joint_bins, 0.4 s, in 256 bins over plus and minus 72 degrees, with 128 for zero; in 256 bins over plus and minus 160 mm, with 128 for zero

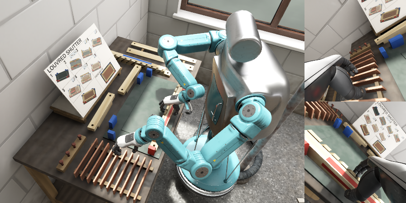R joints 100 -2 -105 118 64 -109 144, 370 4 41, -4 -4 -100, 91 -42 -2, 49, tips 15 15 124, 21 79 125, 4 78 125. L joints 52 22 -9 105 22 -104 14, 591 276 122, 0 0 -100, -100 0 0, 45, tips 15 -17 124, 21 -77 125, 4 -77 126. Torso joints 229. Base. Camera 573 779 1040, -9 -64 -76, -100 6 7

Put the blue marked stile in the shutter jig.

128 128 131 129 129 125 128 129 128 128 128 128 128 128 128 128 128 128 128 128 128 128 128 128 121 128 128 128 128 128 128 128 128 128 128 128 128 128
